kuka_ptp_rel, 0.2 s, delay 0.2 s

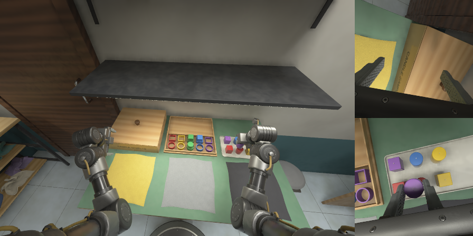R joints 16 -4 23 108 -18 -98 -2, 548 -357 892, 41 -4 -91, -9 -100 1, 35. L joints 16 -8 28 112 -11 -97 -108, 540 355 902, 48 0 -88, 88 0 48, 110. Torso joints 817. Base. Head 0 46. Camera 131 0 1515, 70 0 -72, 0 -100 0

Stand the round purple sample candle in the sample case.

R: PTP_REL {A1 0.02, A2 1.80, A3 -9.36, A4 -0.67, A5 0.62, A6 0.08, A7 8.92}
R: GRIP(30.3)
